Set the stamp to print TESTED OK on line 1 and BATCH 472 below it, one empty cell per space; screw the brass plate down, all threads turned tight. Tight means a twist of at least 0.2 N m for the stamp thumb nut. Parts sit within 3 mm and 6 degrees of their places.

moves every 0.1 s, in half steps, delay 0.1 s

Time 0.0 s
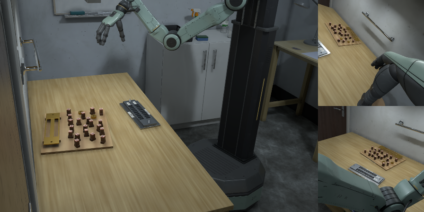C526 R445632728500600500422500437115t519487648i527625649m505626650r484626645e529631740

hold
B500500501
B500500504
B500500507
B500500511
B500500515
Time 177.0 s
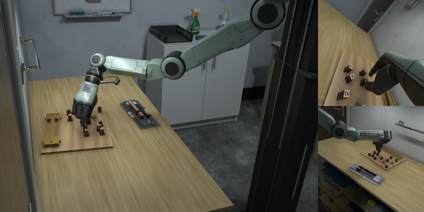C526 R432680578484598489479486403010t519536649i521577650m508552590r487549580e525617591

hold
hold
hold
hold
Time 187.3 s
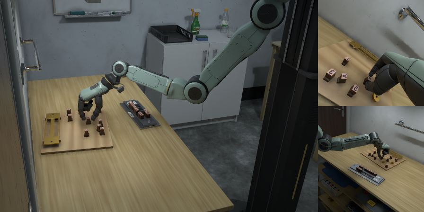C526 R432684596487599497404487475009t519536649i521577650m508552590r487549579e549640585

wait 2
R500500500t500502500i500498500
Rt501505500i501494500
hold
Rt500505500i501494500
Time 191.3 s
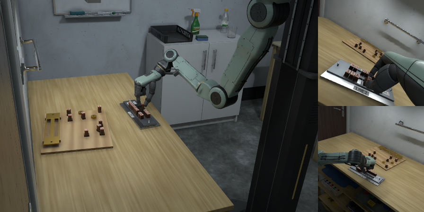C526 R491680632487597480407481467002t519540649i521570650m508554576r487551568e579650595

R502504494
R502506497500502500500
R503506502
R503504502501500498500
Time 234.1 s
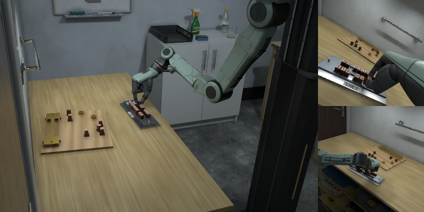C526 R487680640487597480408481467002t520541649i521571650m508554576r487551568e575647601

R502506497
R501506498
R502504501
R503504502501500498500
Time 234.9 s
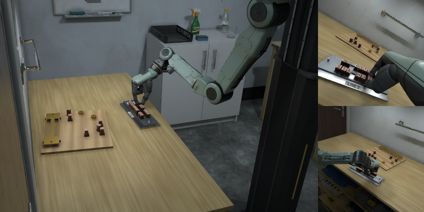C526 R488682639493598483405489471002t520541648i521571650m508554576r487551568e575648600

R496502502503500492500
R498500503502500497500
R500500500508500503500
R500502493514500507500
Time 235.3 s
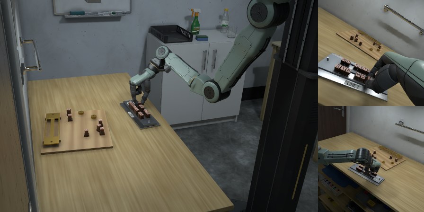C526 R487682640498599486405494470002t520541648i521571650m508554576r487551568e572647600

R502504489516500508500
R504504491514500507500
R502504494509500504500
hold
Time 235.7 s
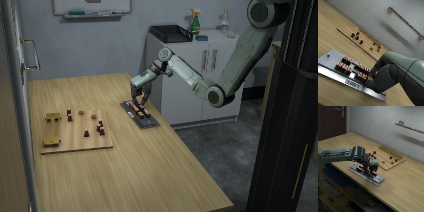C526 R487683639493600497405492469002t519541648i521571650m508554576r487551568e576650595

hold
hold
R501502498t501504499i500496499
Rt501500500i500499500
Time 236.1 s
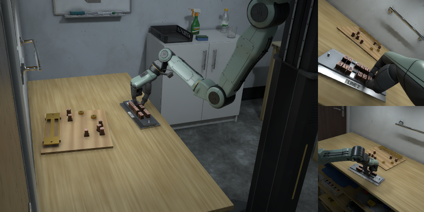C526 R487683638493600498405493469002t519541648i521571650m508554576r487551568e576650594

R501504498t500499500i500501500
hold
Rt500499500i500501500
R502496501t500499500i500502500
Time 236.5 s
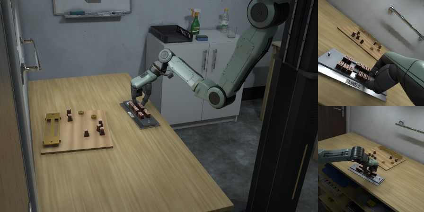C526 R487684638493600498405492469004t519540649i521572650m508554576r487551568e577650594

R503490502t500496500i499505500
R502482501i499504500
R498470496m500498504r500498504
R492464487500496500500m500497505r500497507
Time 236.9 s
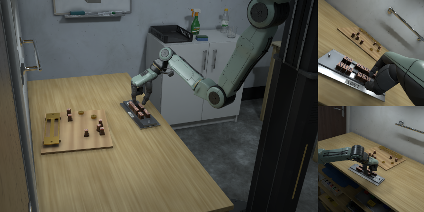C526 R488681638493600498405492469010t519536649i521576650m508554576r487551568e577650594

R472472460500492500500m500499509r500497508
R450484431500486500500m500500506r500499507
R434492411501482498500r500500505
R429496405501480498500m499500503
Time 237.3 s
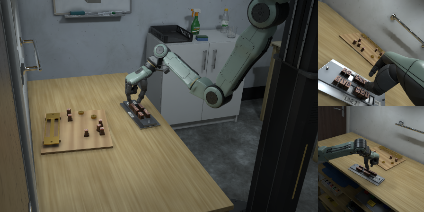C526 R480676627493600498408493462010t519536649i521577650m509552585r487548577e573649593

R430498403500478500500r500500502
R430500403499476502500m500500503
R430500403499476502500m500501503
R429502400500478500500
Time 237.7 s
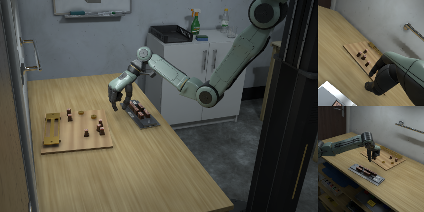C526 R464676606495600497416494447009t519536649i521577650m508551588r487548580e564647590

R430504403500480500500
R433504410499480502500
R448510430499484502500
R464516452499490502500
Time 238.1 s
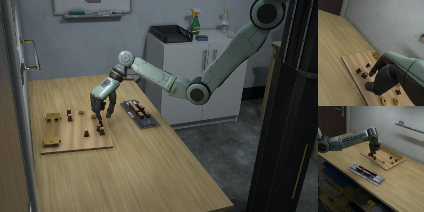C526 R450677585496600497425495434010t519536649i521577650m508552589r487548580e552642585

R484514477
R494508494
hold
hold
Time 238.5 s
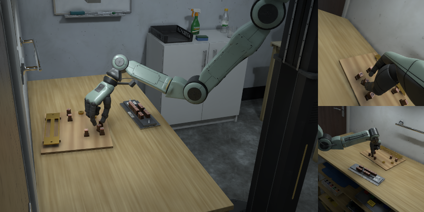C526 R446679581496600496427494432010t519536649i521577650m508552589r487548580e548640583

hold
hold
hold
R502512501
R502522501
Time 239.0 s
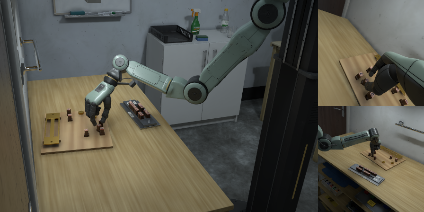C526 R446679581495600496427494432010t519536649i521577650m508552589r487548580e549640583

R501520503
R499512502
hold
R499500497
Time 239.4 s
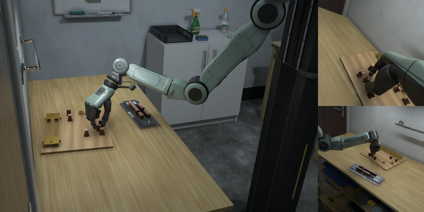C526 R446683581496600496427494432010t519536649i521577650m508552589r487548580e549640583

hold
hold
Rt500502500i500497500
Rt500505500i501494500
Ri501494500
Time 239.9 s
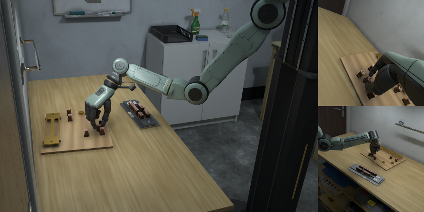C526 R446683581495600496427494432008t519536649i521576650m508552589r487548580e549641583

Rt500505500i501494500
Rt500505500i500494500
Rt500503499i500496499
Rt501506498i501493497m500500497r500500497
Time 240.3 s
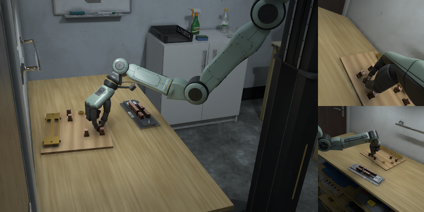C526 R446683581495600496427494432002t519540649i521571651m508552589r487548580e549641583

Rt501507497i501492496m500500496r500500496
R500498500t501510497i501491497
R500480500500502500500m500500496r500500496
R503462502500508500500t501509498m500500496
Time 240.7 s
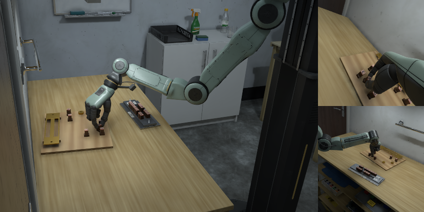C526 R446683581496600496427494432002t519541648i521570650m508553586r487548576e549641583

R513456516500532500500m500500496r500500497
R527460532501556498500m500500496r500501497
R536472543500570500500
R541486551500578500500m500500496r500501497
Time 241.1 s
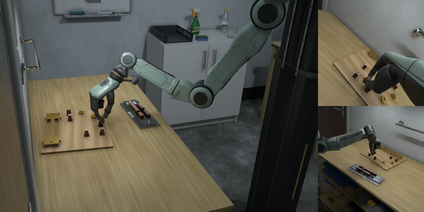C526 R450674586495600498410494457002t519541649i521570650m508553581r487549572e555644582

R541498554501582498500
R540502553501580498500m500501497r500501497
R540512553503580499500
R539526550503580499500
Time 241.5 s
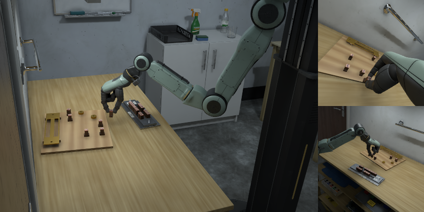C526 R459673598494600500401495516002t519541649i521570650m508553577r487550569e568650577

R533538541503572499500m500500499r500502499
R519550525503554499500
R507552512501534498500
R501538503501516498500
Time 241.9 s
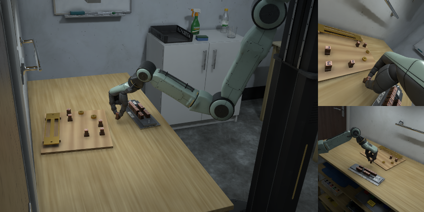C526 R465682605495600503420494559002t519541649i521570650m508554576r487552567e574653573

R500520500
R501510498
R501506498
hold
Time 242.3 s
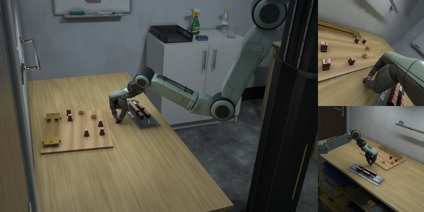C526 R465686605496600504422494562002t519541649i521570650m508554576r487552567e575653572

hold
Rt501505499i501495499
Rt500501500i500499500
Rt500499500i500501500
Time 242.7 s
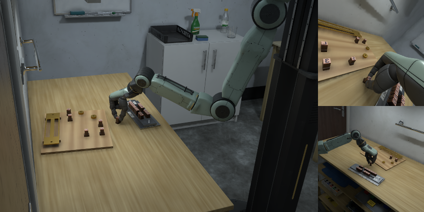C526 R465686605496600504422494562002t519541649i521570651m508554576r487552567e575653572

hold
Rt500499500
Rt500499500i500501500
Rt500496500i499504500
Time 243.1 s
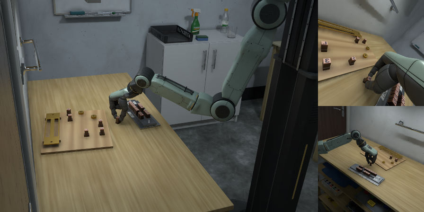C526 R465686605496600504422494562005t519539649i521572651m508554576r487552567e575653572

Rt500495499i499507499m500500502r500498505
Rt500497500i499505500m500499508r500498506
Rt501499500i500502500m500499506r500499506
R500492500m500497507r500499507
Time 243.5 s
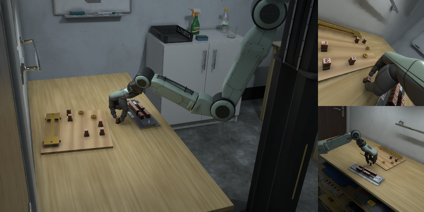C526 R465686605496600504422494562011t519535648i520578650m508553581r487550572e575653572

R500476500m500498505r500499506
R500464500502492501500r500498505
R500468500501472503500m500500503
R502478501501452503500m500501502
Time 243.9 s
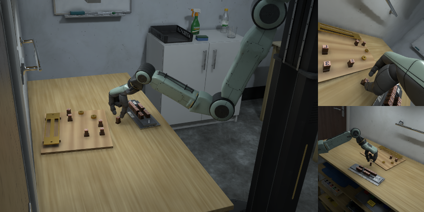C526 R465681605495600504419493558010t520535649i521577650m508550586r487548579e575653573

R502484501501442503500
R502488501501438503500m500501502
R499488502501436503500m500501502
R499492502501436503500
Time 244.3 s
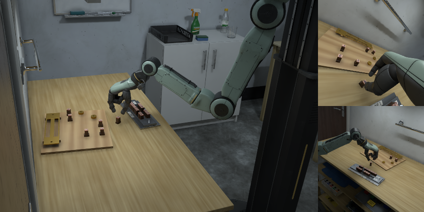C526 R465677605492600502402492518010t520535649i521577650m508551589r487548579e576653576

R501500503498434503500
R501508503498432503500
R501512503498432503500
R499512502496434502500
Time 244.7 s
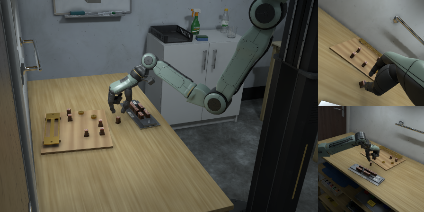C526 R465678605489599498406489468010t520535649i521577650m508552590r487548579e571651583

R499512504497436501500
R499512502497438501500
R499510502497450501500
R499508502497466501500
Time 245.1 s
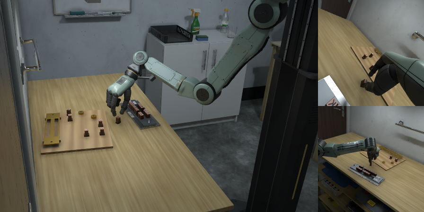C526 R465680606490599491432487428010t520535649i521577650m508552590r487548579e561645592

R500508500500482500500
R501506498
hold
hold
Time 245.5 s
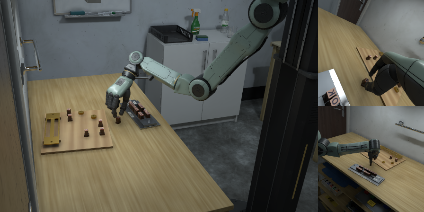C526 R465682606491599490441486421010t520535649i521577650m508552590r487548579e556642595

hold
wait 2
R500512500500504500500
R500522500500506500500
R500520500
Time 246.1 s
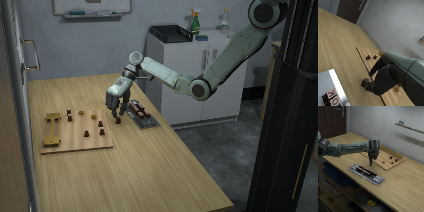C526 R465683606491599490440487421010t520535649i521577650m508552590r487548579e557642595

R500512500
hold
hold
hold
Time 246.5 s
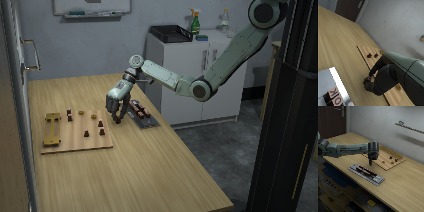C526 R465686606491599490438487422010t520535649i521577650m508552590r487548579e558642594

Rt500503500i500496500
Rt500505500i501494500
hold
Rt500504500i501494500
Rt500504500i500494500
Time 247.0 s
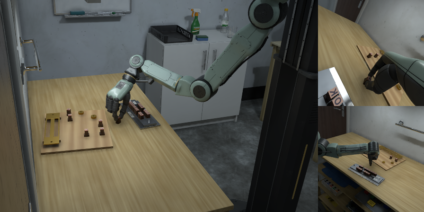C526 R465686606491599490438487422004t520539649i522572651m508552590r487548579e558643594

Rt500502499i500497499
Rt500505498i500494497m500500497r500501498
Rt500507498i501493497m500499496r500500496
R500490500498500499500t501508498
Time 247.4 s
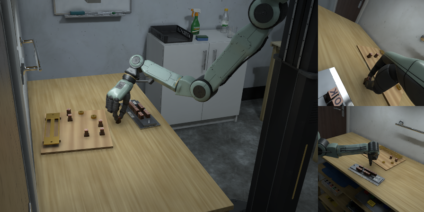C526 R465686606491599490438487422002t520540648i521570650m508552588r487549578e558643594

R500472500t501508498m500500496r500500496
R506454513496506499500i501493498m500500496r500500497
R518440531494516498500m500500496r500500497
R530446556493524496500m500500496r500501497
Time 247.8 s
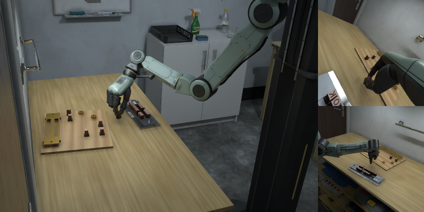C526 R466679608491599488435485425001t519540648i521570650m508552583r487548574e557642595

R543466579493532496500
R549486593491534496500m500500496r500501497
R552496595489536498500
R552504595491536499500m500501497r500501497
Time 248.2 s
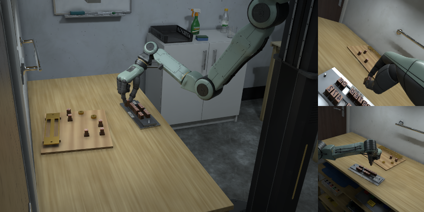C526 R475672625490598484419483444001t519540648i521570650m508552579r487549570e563643600

R551514594492532497500
R541526575494526498500
R525540543496516499500m500501498r500502499
R511540517498508499500
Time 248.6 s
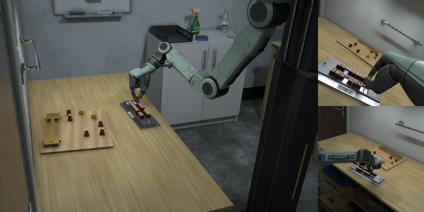C526 R485676643487597480409480464002t519540648i521570650m508553577r487550568e571644605

R502522504
R499508502
hold
R500500500500500500500
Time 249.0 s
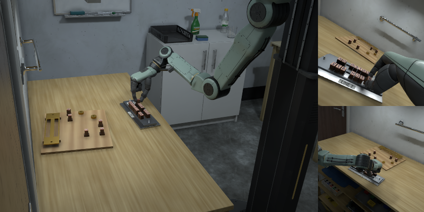C526 R485680644487597480408481466002t519540648i521570650m508554575r487552567e572645605

hold
hold
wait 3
R501500496501504498500
R501502491501508496500
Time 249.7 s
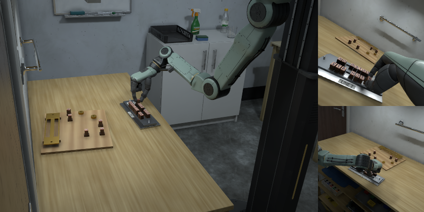C526 R485680644487597480408481467002t519540648i521570650m508554575r487552567e572645605

R502504494499508497500
R501506498
R502506501
R503504502501500498500
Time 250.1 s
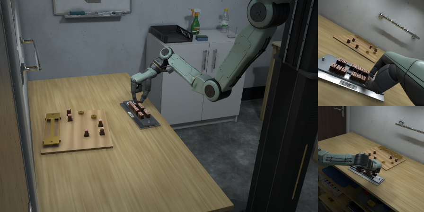C526 R486681643488597480406482471002t519540648i521570650m508554575r487552567e573646603

R500502500503498492500
R497502498506498487500
R495502497507500486500
R492502497506500487500
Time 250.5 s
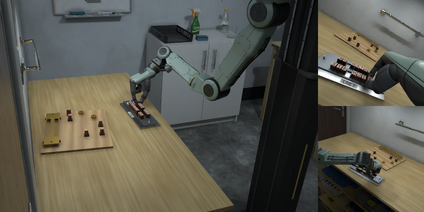C526 R486682643494598483405489470002t519540648i521570650m508554575r487552567e572645603

R494502501
R496502502504500498500
R500502500508500503500
R502502494513498506500
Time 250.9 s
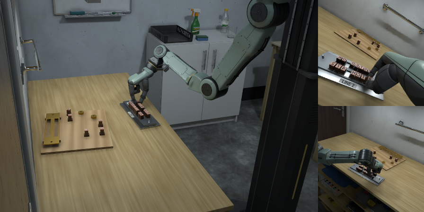C526 R485683643499599486405494469002t519540648i521570650m508554575r487552567e570645603

R502502489516500508500
R504504491516500508500
hold
hold
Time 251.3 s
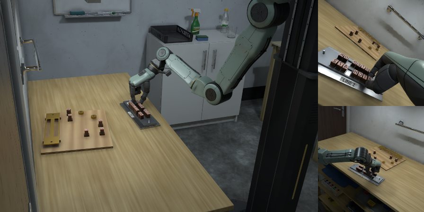C526 R485683642493600497406493468002t519540648i521570650m508554575r487552567e574648598

R500500500500500500500
hold
Rt501506499i501495499
R498502499t500502500i500498500
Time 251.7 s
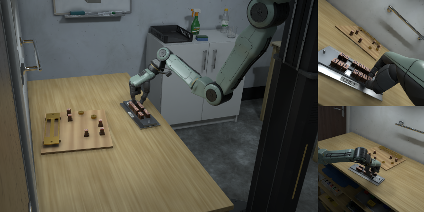C526 R485683642493600497406493468002t519540648i521570650m508554575r487552567e574648597

R498504499t500499500i500500499
R500504500i500500499
Rt500499500i500501500
R503500499i500502500
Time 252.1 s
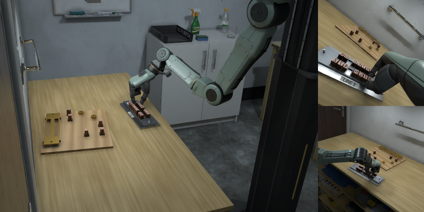C526 R485684642493600497406493468005t519539649i521571650m508554575r487552567e574648597

R503498499t500497500i499504500
R503490499
R502482501i499504500m500500502r500499502
R494472498500502500500m500499505r500498504
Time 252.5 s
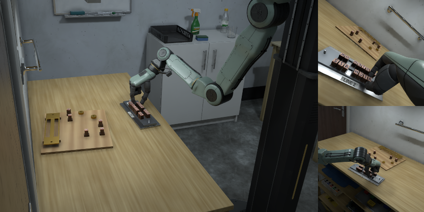C526 R486683642493600497406493468009t519536649i521575650m508554575r487552567e574648597

R478468493500504500500r500497507
R446474483501508498500m500499508r500497508
R415482472501514498500m499500506r500499507
R398490466500518500500r500500505
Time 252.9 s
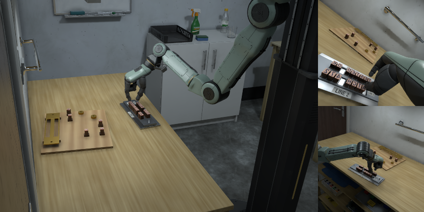C526 R477677640494600498404493473010t519536649i521577650m509552583r487548575e571647598

R390494463502520501500m500500503r500500503
R387496464502520501500m500500503
R387498461502520501500
R385498460501522503500m500500503
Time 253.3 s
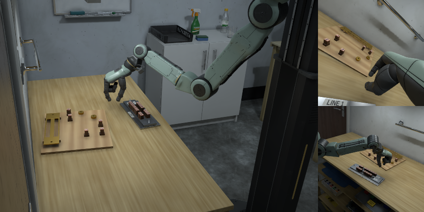C526 R454676632494600499401494487010t519536649i521577650m508552587r487548579e558642597

R385500460501524503500
R386500463502522501500
R388500462502520501500
R402502466501518503500
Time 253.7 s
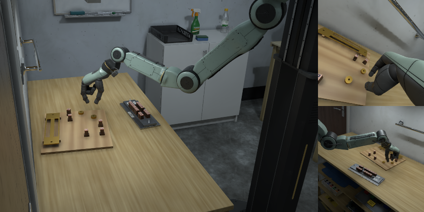C526 R428676623495600500400495503010t519536649i521577650m508552589r487548579e542633594

R416504471501514503500
R425506476502512504500
R436510481503512502500
R452516485502508501500
